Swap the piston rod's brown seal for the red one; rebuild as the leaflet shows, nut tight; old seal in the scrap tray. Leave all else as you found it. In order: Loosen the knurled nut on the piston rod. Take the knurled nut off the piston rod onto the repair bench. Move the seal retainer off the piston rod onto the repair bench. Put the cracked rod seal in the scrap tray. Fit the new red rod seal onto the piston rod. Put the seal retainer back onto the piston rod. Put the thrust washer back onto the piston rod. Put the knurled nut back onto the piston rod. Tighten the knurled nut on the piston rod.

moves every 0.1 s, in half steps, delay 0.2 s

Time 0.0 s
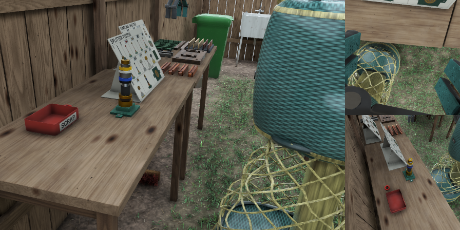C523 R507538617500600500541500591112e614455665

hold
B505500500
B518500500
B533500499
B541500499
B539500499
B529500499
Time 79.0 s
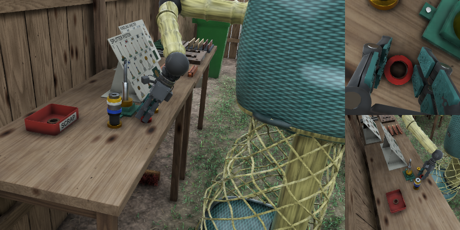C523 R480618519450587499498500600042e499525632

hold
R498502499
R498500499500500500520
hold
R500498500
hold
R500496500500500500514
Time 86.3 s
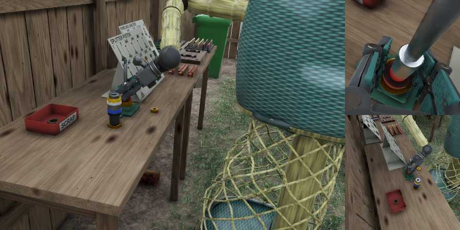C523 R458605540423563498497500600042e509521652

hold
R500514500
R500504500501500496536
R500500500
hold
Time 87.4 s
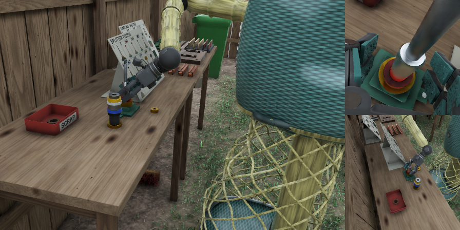C523 R458605540424564498497500600078e509520652

R544498492500502500500
R562498480
R563502453500504500500
R553508429500506500500e460532424
R534516412500506500500e454540404
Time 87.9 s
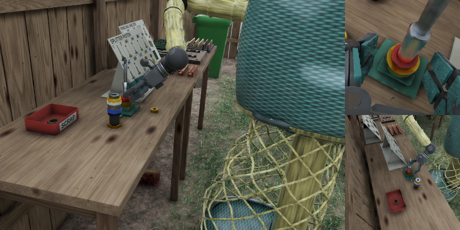C523 R471605535423564499499500600078e506522647

R518520403502506501500e455542392
R499522405e463538398
R479524413500504500500e474536407
R453528434500506500500e482528434
R434530455500504500500e490522454
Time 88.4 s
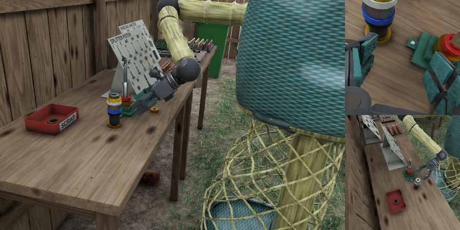C523 R474610513423564503503500600078e495533620

R427530479e496514481
R429524498e501510503
R446514504
R466508504
R483502503
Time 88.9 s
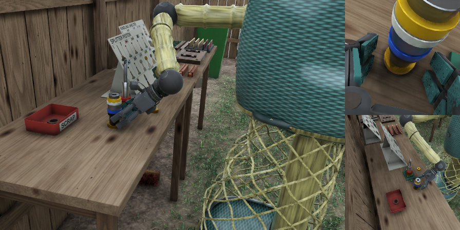C523 R456617504424564505506499600078e494537614

hold
hold
hold
R501500498500502500465
hold
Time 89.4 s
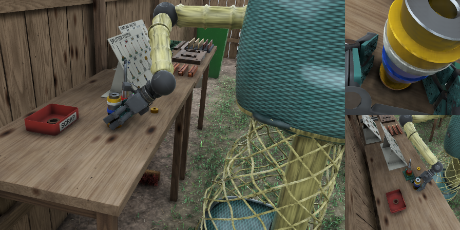C523 R454618505423564505506500600078e494536614

hold
R500498500
R500492500
R500482500
R502462504
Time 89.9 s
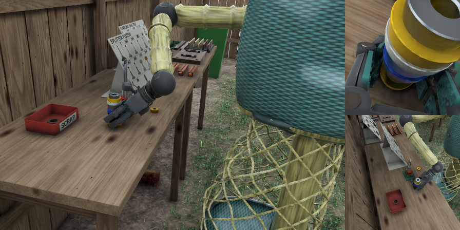C523 R454618504424564505507500600052e494536614

R504446508
R504428515500498500500
R503414521500496500500e511452541
R503408524
R504408527499496502500
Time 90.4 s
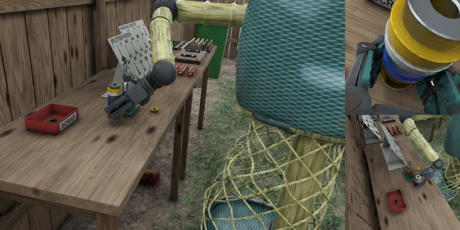C523 R454604507424564504505500600052e495526620

R504408527
R505408528500496500500e521446541
R505410532e523450547
R504410537500496500500e528446551
R506416545e533450559
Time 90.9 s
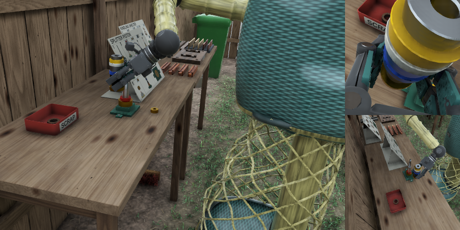C523 R455580514424564501502500600052e501511632

R507422553500498500500
R509442564500496500500
R509460569
R508480566e538496565
R507494553500500500500e531506555
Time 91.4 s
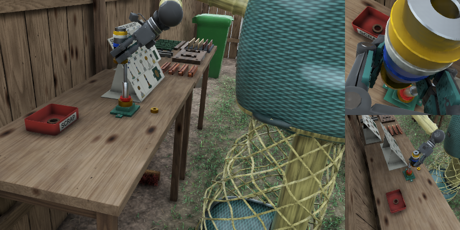C523 R457560531424564498498500600052e511499650

R504502537e521506536
R504502522e514500519
R503502509e506500509
Re502498501
hold
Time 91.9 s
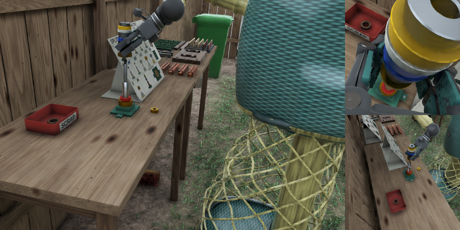C523 R458561540424565498498500600052e517501659

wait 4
R503496499
hold
hold
R501496498
hold
R501500498
R503508499
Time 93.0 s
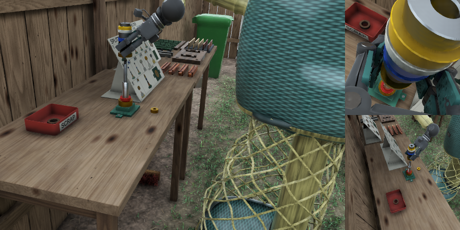C523 R458561540424565498498500600052e517501659

R503522499
R503536499
R501546498
R501550498e489536498
R503550499e491538499
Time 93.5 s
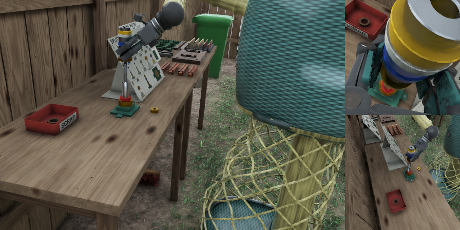C523 R458567540424564498498500600052e515505658

R503548499e492532497
R503544499e492532497
R503540499
R503540499
R503538499
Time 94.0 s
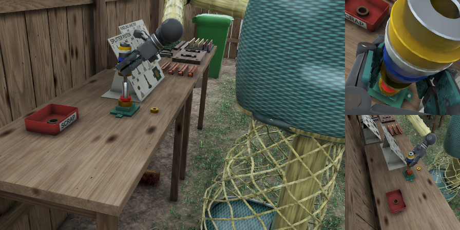C523 R458581540424565498498500600052e513515657

R503536499
R503536499
R501540498
R503542499e497536498
R503536499
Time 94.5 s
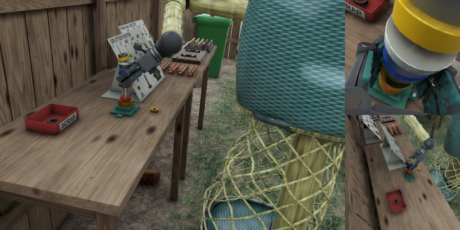C523 R458593540424564498498500600052e511522656

R500528500
R501518498
R501518498
R501512498
hold
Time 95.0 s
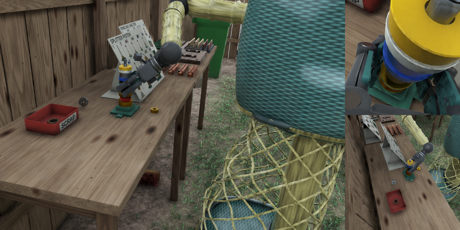C523 R458601540423564498498500600052e510528655

hold
hold
hold
hold
hold
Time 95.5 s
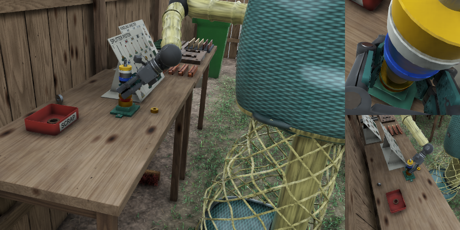C523 R458602540423564498498500600052e510528655

hold
hold
hold
hold
hold
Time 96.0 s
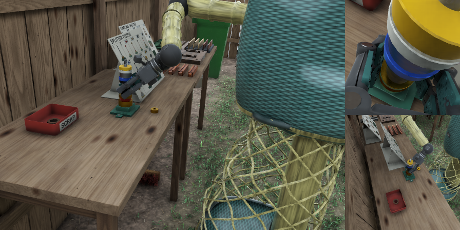C523 R458602540423564498498500600052e510528655

R501498498
R501500498500500500524
hold
R500498500
hold
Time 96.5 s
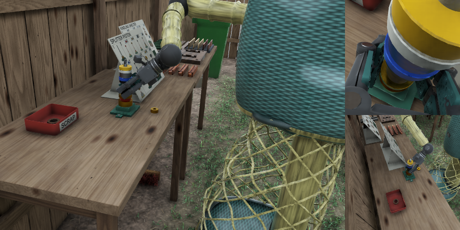C523 R459602540423564498498500600065e510528655

R500500500
R513500499
R527500499
R545500502
R559502502501500496476
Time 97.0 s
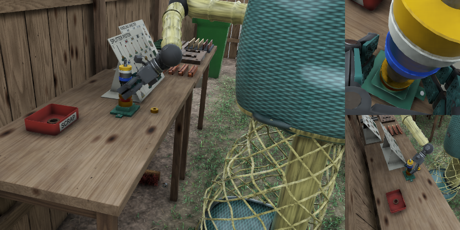C523 R460602540423564498498500600076e510528655

R558506501501500481500
R548514501500500464500e507492512
R544524503500500450500
R547532503502500441500
R547536503501500435500
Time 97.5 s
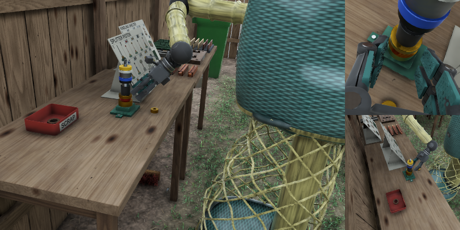C523 R475604540436577498498500600052e512526657

R543534500501500435500
R539532503502498441500
R533528501500498450500e499546502
R524526500499500466500
R516524501499500480500
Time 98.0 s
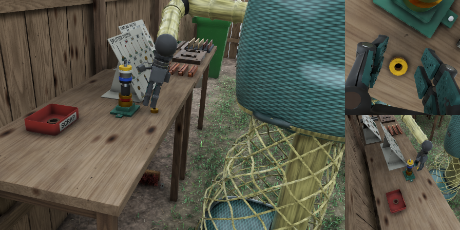C523 R486613541486599500497499600052e511529657

R506510499
hold
hold
R502500501
hold
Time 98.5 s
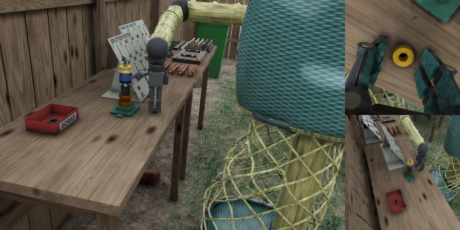C523 R489617541499600500496500600052e511533657

hold
hold
hold
hold
hold
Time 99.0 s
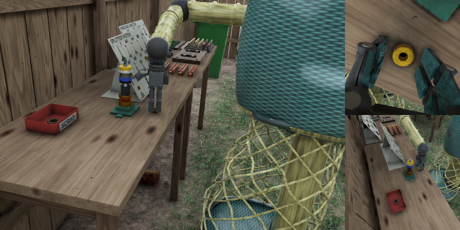C523 R489617541499600499496500600052e511533657

hold
hold
hold
hold
hold
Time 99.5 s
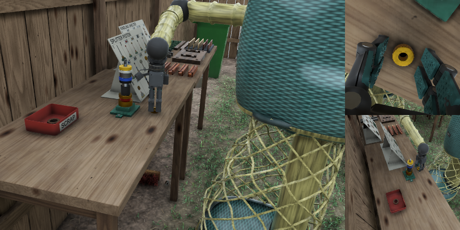C523 R489617541499600499496500600052e511533657

R498512499501502498500
R497520501501502498487
R497516501
hold
hold
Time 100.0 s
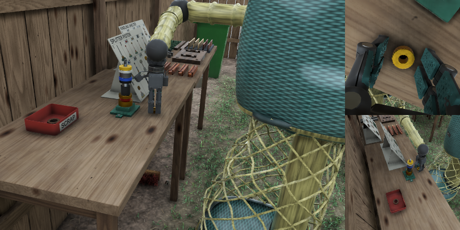C523 R489620541500600500497500600038e511534656

R500500500500500500483
hold
hold
hold
R500498500
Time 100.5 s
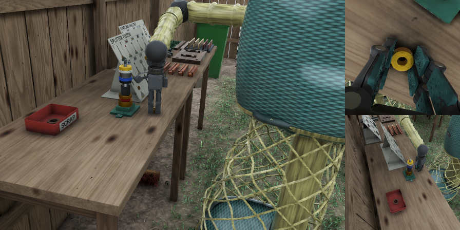C523 R489620541500600500497500600029e511534656

R500488500500500500490e502498504
R500472500500494500500e502490504
R500458500500474500500e499474502
R499446497500454500500
R498442499500432500500e501458498
R498446499501416498500e502464501
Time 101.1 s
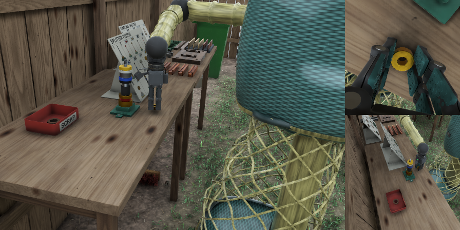C523 R489613541500600500484500599029e511529657

R496448499501406498500e501468498
R493448500500404500500e503470499
R493450500500402500500e505468503
R491448499500402500500e503472499
R491448499500402500500e502476497
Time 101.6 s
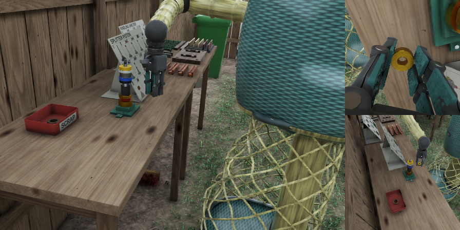C523 R488599541500600500416500555029e512519658

R489448498500402500500e503478499
R487452498500402500500e503482499
R484452499500402500500e501488498
R481454499500404500500e501486498
R479454498500406500500e499488494
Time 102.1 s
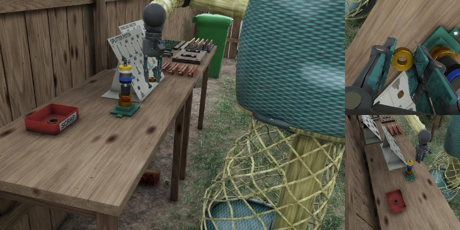C523 R484583541500600500410500456029e513514658

R477456499500406500500e497496493
R474458499500406500500e497496493
R470460499500406500500e496496492
R467462499500408500500e493498488
R465466498500408500500e492504487
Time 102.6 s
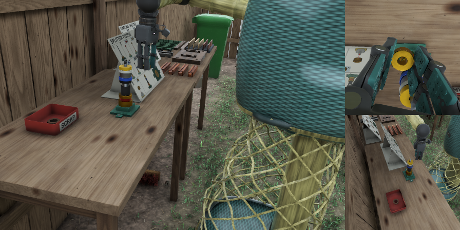C523 R478573541500600500469500405029e512512656

R462470499500406500500e492504487
R461472497500410500500e492502487
R461472497499414502500e492502487
R461480497499428502500e492502487
R458488498502448501500e490504483
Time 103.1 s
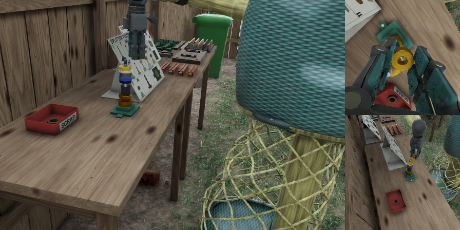C523 R468564540501600500553499415029e510513653

R467502499502468501500
R481514499500486500500
R493516500
R498508499499498502500
hold
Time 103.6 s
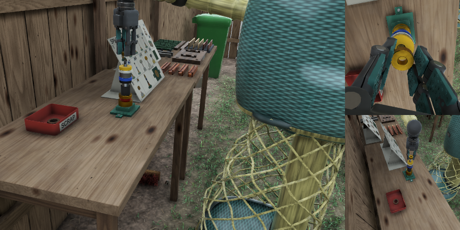C523 R459564540501600500579499439029e508515650

hold
R500496500500502500500
R503486499500504500500
R510478500500510500500e502492501
R522484500500522500500e504494505
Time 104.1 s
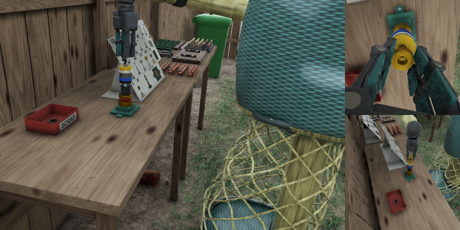C523 R459564540500600499579500439029e509514650

R533496501500538500500e508490510
R540510501501560498500e510488514
R542520502501578498500e510490514
R540524501500586500500e510496517
R538526501500590500500e508498513
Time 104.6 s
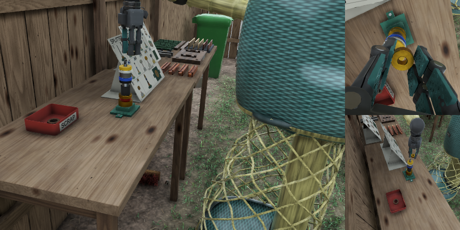C523 R467563540500600500550500414029e511512653

R538530501500592500500e508496513
R536532500500594500500e506498509
R534536499500596500500e507498512
R529540500498596499500e506498509
R526542501498596499500e504500505
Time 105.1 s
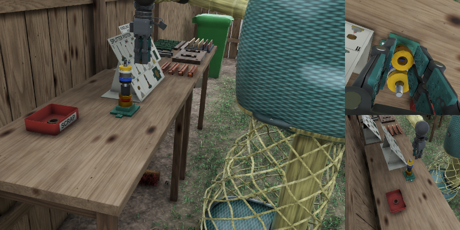C523 R478571541499600500466500406029e513511656

R523542501500596500500e501508503
R522544500500594500500e501508503
R517546500500594500500e499510502
R514546500500596500500e497514498
R514546500500596500500e497516501
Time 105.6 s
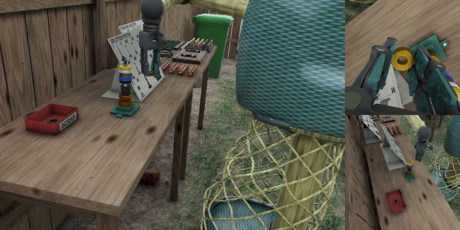C523 R485585541500600500403500477029e513513657

R512546501500596500500e497518498
R510548500500596500500e497516501
R510550500500596500500e495522497
R507550500500598500500e496530499
R506550499499598502500e498530503
